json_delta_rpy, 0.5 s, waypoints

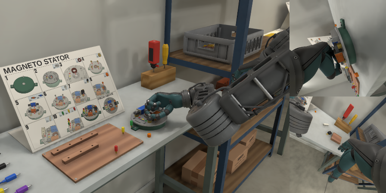R 384 -29 109, 0 0 -100, 100 1 0, 96, tips 15 -12 123, 21 106 124, 4 106 125, -13 107 122. L 532 344 54, -1 95 -31, -100 -4 -7, 1, tips 17 -34 106, 19 -56 108, 7 -44 71, -10 -40 64. Base. Camera -146 916 529, 70 -58 -41, -63 -77 1

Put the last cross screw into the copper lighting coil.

{"left": {"grip": 0.10, "thumb": {"thumb_x": 0.0, "thumb_y": 5.3, "thumb_z": 0.0}, "index": {"index_x": -1.0, "index_y": -7.2, "index_z": 0.1}, "middle": {"middle_x": -0.1, "middle_y": 0.0, "middle_z": 0.4}, "ring": {"ring_x": 0.0, "ring_y": 0.0, "ring_z": -0.1}}}
